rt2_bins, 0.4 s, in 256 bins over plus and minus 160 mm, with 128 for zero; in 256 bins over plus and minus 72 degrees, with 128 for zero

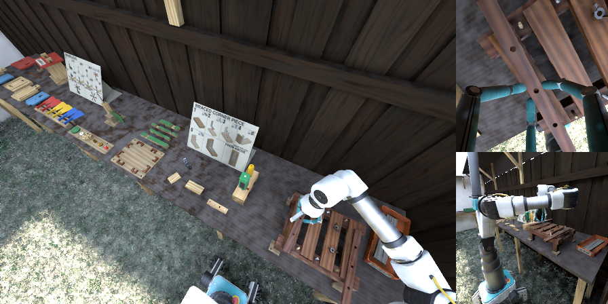R 504 -124 168, 0 1 -100, -88 -47 0, 27, tips 0 -18 198, 22 13 200, -15 6 198. Base. Camera 160 29 987, 49 29 -82, 50 -87 -1

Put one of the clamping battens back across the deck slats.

0 144 105 132 127 128 92 238 128 128 128 128 128 128 128 129 128 128 128 128
